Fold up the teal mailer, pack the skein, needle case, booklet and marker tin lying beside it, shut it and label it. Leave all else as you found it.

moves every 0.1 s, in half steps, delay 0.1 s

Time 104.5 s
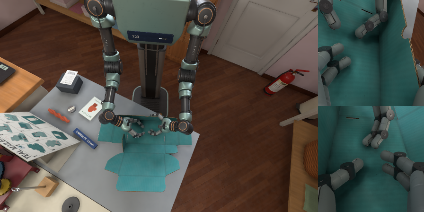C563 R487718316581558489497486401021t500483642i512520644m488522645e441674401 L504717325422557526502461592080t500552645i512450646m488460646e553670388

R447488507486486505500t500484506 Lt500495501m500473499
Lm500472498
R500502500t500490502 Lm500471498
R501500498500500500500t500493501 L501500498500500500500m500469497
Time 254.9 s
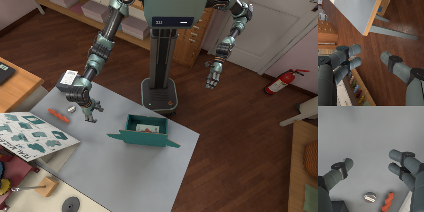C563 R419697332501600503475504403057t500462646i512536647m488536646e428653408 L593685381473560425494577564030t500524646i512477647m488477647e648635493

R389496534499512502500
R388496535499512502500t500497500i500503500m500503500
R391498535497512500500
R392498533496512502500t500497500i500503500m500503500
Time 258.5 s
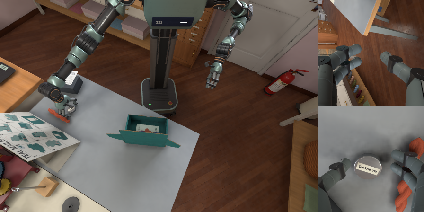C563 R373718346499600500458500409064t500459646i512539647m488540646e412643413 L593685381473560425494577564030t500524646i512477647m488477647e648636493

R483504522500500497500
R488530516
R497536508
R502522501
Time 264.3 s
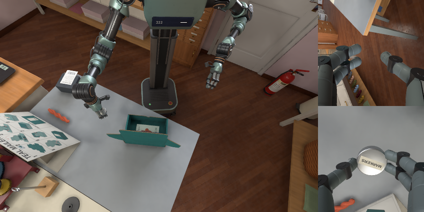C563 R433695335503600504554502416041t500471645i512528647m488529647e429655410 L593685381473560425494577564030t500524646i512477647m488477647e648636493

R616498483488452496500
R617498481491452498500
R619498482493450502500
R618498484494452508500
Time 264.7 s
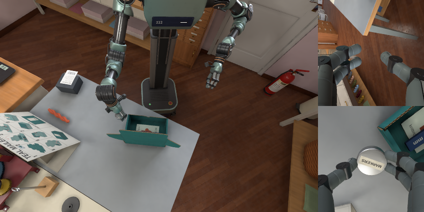C563 R458695330505600498580495441041t500471645i512528647m488529647e448662407 L593685381473560425494577564030t500524646i512477647m488477647e648636493

R621498484497450508500
R621500484502450504500
R618498484505452504500
R614504486505454504500
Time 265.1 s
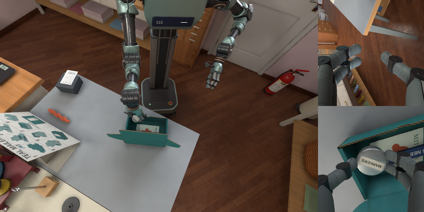C563 R484695326501600499596498474041t500471645i512528647m488529647e472662403 L594685381473560425493577564030t500524646i512477647m488477647e648636493

R578534486502468501500
R541570486500484500500
R510592487500494500500
R496590489
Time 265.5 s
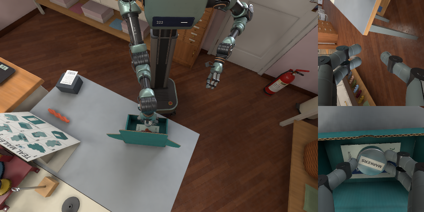C563 R499705323499600501600501493041t500471645i512528647m488529647e485657400 L594685381473560425493577564030t500524646i512477647m488477647e648636493

R495570494
R498546499
R499522502
R498506503
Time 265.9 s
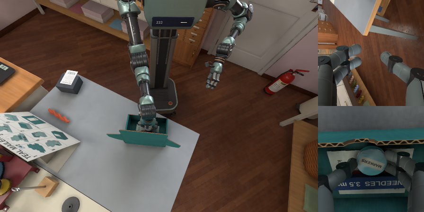C563 R498719322499600501600501494041t500471645i512528647m488529647e483657399 L593685381473560425493577564030t500524646i512477647m488477647e648635493

hold
hold
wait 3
R496498502
hold
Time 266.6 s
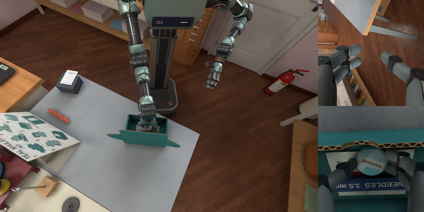C563 R498719322500600500600500494041t500471645i512528647m488529647e483657400 L594685381473560425493577564030t500524646i512477647m488477647e648635493

hold
R497500500
hold
Rt500507499i500495499m500494499
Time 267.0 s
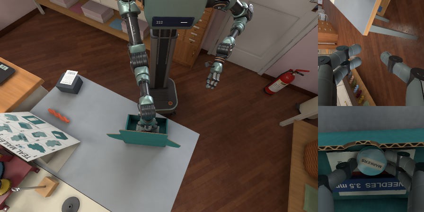C563 R498719322500600500600500494041t500471645i512528647m488529647e483657400 L594685381473560425493577564030t500524646i512477647m488477647e648635493

Rt500501500i500499500m500499500
Rt500499500i500502500m500502500
Rt500498500i500503500m500503500
Rt500497500i500504500m500504500
R499498502t500496500i500504500m500504500
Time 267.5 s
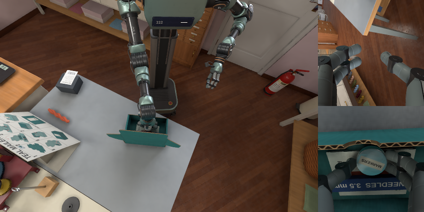C563 R498719322500600500600500494045t500469646i512530647m488531647e483657399 L594685381473560425493577564030t500524646i512477647m488477647e648635493

hold
hold
hold
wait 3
R498466503
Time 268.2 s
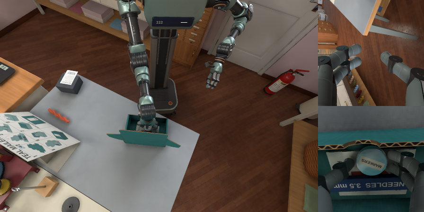C563 R498719322500600500600500493052t500465646i512534647m488535647e483657399 L594685381473560425493577564030t500524646i512477647m488477647e648635493

R498432503
R499404502
R493396502500504500500t500501500i500499500m500499500
R458424506503520500500m500498500
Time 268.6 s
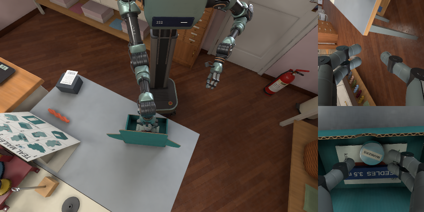C563 R498708322500600500600500493052t500465646i512534647m488535647e484657400 L593685381473560425493577564030t500524646i512477647m488477647e648635493

R417462510503540500500
R388488513504552498500m500499500
R379496514504556498500
R381500515503554500500
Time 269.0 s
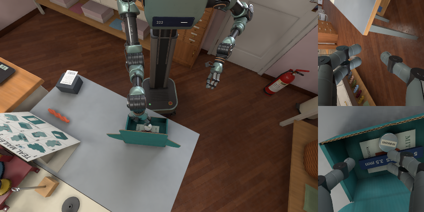C563 R484697323500600501595500469051t500466646i512533647m488533647e474658399 L594685381473560425493577564030t500524646i512477647m488477647e648635493

R381498518502556501500
R383496519502556501500
R383498519503558502500
R383498519503558502500
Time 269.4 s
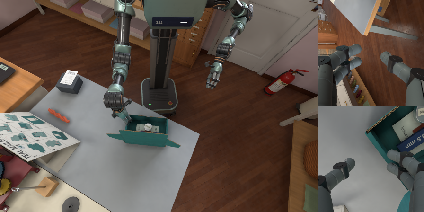C563 R459697327501600503575501434051t500466646i512533647m488533647e455660402 L593685381473560425493577564030t500524646i512477647m488477647e648635493

R384498520502556501500
R381496520502556501500
R382498523500556503500
R385498523500558503500
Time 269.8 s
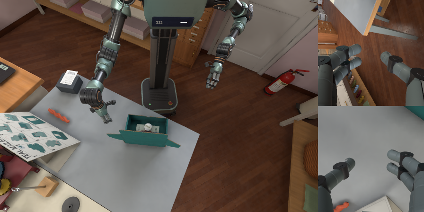C563 R434697330502600504542503409051t500466646i512533647m488533647e436656406 L593685381473560425494577564030t500524646i512477647m488477647e648635493

R386498524498558503500
R388498525498556503500
R386496524498556503500
R385496526496558502500
